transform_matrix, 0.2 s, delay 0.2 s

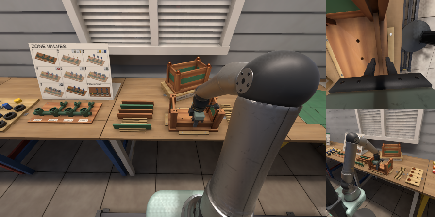R 466 -30 876, 0 0 -100, -100 0 0, 30. Base. Camera 14 151 1446, 71 1 -71, 1 -100 0
matrix: -0.001 -1.000 -0.001 0.466 -1.000 0.001 -0.002 -0.030 0.002 0.001 -1.000 0.876; gripper: 0.030
base: 0.000 0.000 0.000

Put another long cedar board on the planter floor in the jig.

matrix: 0.000 -1.000 0.001 0.466 -1.000 0.000 -0.002 -0.026 0.002 -0.001 -1.000 0.915
